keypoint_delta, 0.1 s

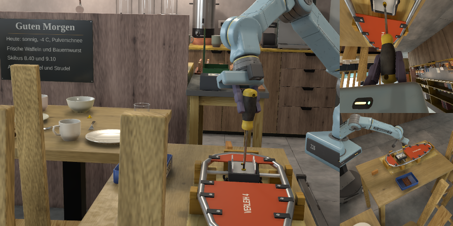R 203 231 1138, 14 86 -50, 94 4 33, 31. Base. Camera 445, 0 21 98, 100 -2 0

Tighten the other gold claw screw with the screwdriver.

R508506497511502513455499487 B500500500
